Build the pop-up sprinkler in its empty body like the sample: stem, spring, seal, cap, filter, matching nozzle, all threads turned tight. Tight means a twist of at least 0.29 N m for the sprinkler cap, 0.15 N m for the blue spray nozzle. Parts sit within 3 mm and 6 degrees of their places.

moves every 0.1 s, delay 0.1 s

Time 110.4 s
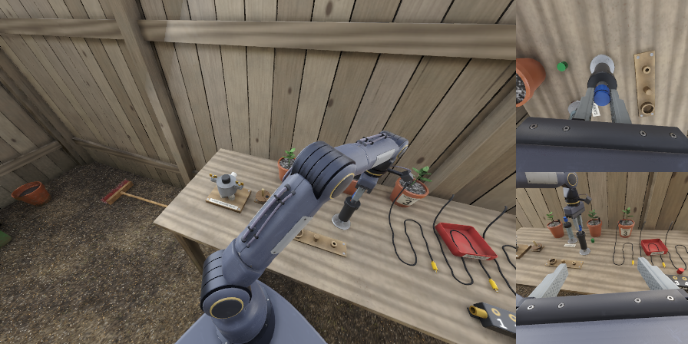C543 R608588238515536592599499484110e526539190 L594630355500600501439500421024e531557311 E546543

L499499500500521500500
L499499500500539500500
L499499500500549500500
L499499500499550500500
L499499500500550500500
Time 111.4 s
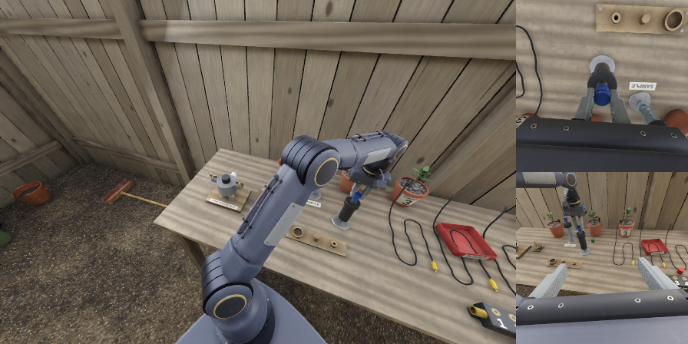C543 R608588238515536592599499484110e526539190 L595630355500600500413500549024e526557319 E546543

L499499500500550500500
L499499500500550500500
L499499500500551500500
L499499500501551500500
L499499500501551500500
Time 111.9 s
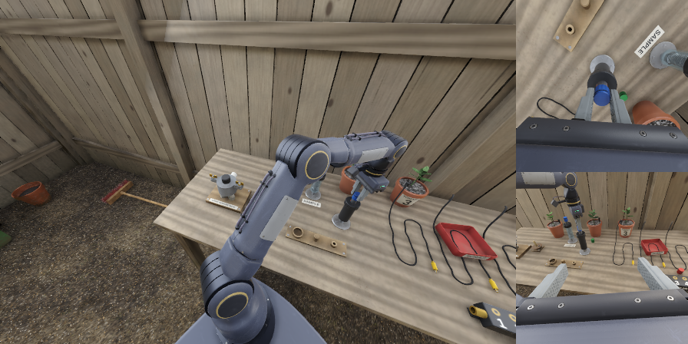C543 R608588238515536592599499484110e526539190 L595630355500600499496501600024e523559325 E546543

L499499500500552500500
L499499500500551500500
L499499500500551499500
L499499500500551499500
L499499500501548499500
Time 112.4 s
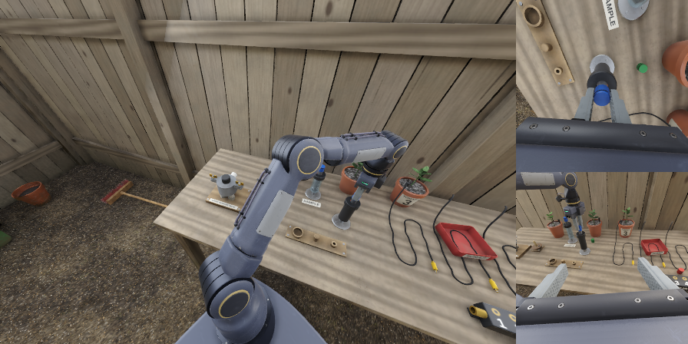C543 R608588238515536592599499484110e526539190 L594630355500600499579501562024e521561330 E546543

L499499500501541500500
L499499500500532500500
L499500500500529500500
L499500500500528500500
L499500500500527500500
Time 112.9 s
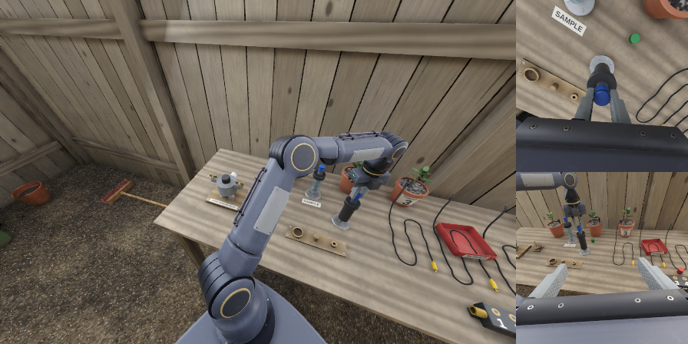C543 R608588238515536592599499484110e526539191 L594630355500600500600500500024e520563332 E546543

L499500499500527500500
L499499499500491500500
hold
hold
hold
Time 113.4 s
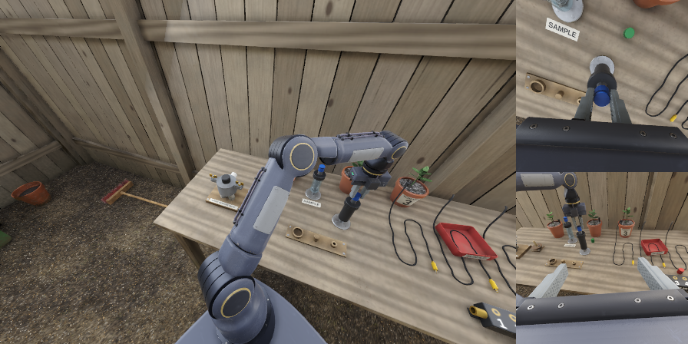C543 R608588238515536592599499484110e526539190 L594630355500600500600500493024e520563332 E546543

hold
L499499499500500500510
L499499499500500500509
hold
hold
L499499500500496500500
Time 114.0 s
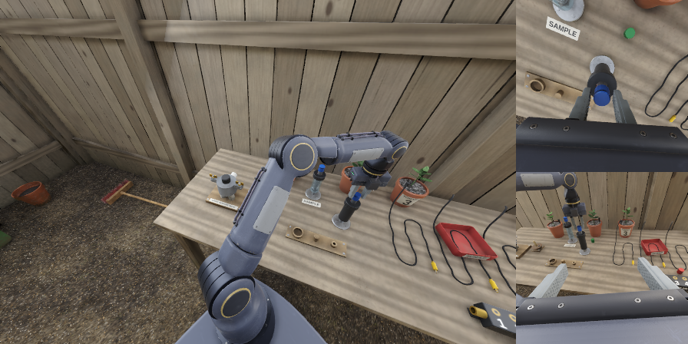C543 R608588238516536592599499484110e526539190 L594630355499600500600501493034e520563332 E546543

L499499500500489500500
L499500500500487500500
L499499500500492500500
L499499499
hold
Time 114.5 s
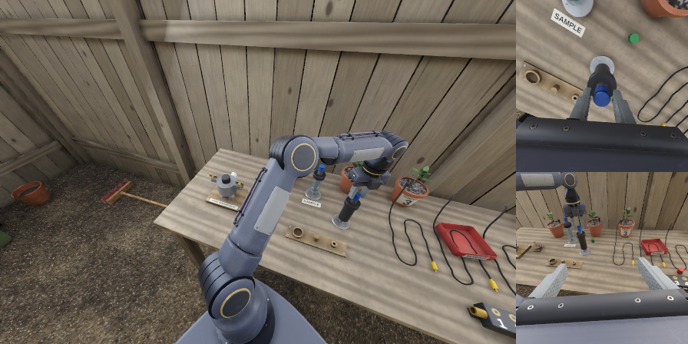C543 R608588238515536592599499484110e526539190 L594630355499600500600501508033e520562331 E546543

L499499499500500500481
hold
hold
hold
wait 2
L499500500500505500500
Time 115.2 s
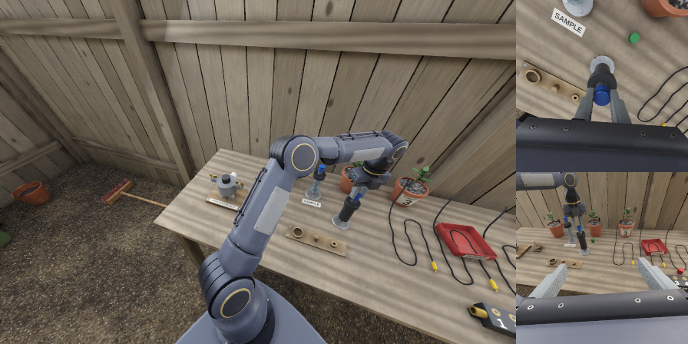C543 R608588238515536592599499484110e526539190 L594630355499600500600501508024e521562331 E546543

L499500500500516500500
L499500499500524500500
L499500499500527500500
L499500500500528500500
L499500500500528500500
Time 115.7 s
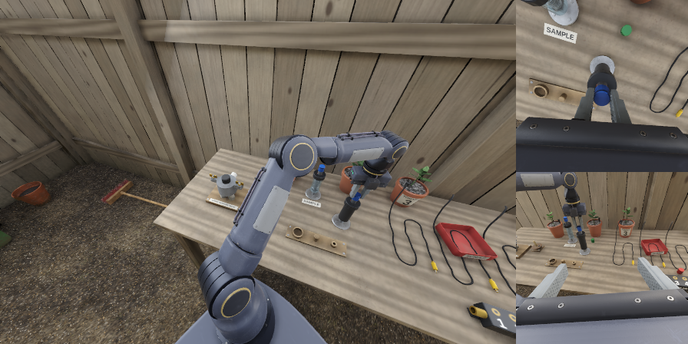C543 R608588238515536592599499484110e526539190 L594630355499600500597501474024e520563333 E546543

L499500500500525500500
L499500499500517500500
L499500499500512500500
L499500500500510500500
L499500500500510500500
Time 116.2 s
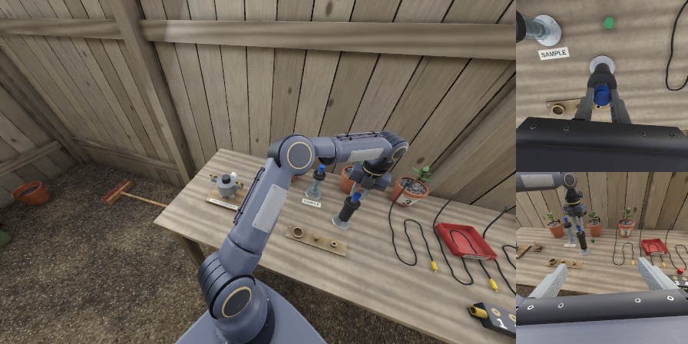C543 R608588238515536592599499484110e526539190 L594630355499600501583501445024e520564334 E546543

L499500500500510500500
L499500499500508500500
hold
hold
L498499499500495500500
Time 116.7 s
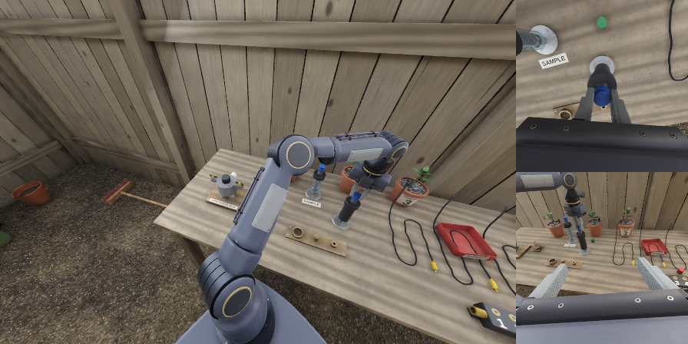C543 R608588238515536592599499484110e526539190 L595630355499600500576501435024e519565335 E546543

L498499499500489500540
L499499500500491500540
L499500500500496500540
L499500500500499500540
L499499499500500500532
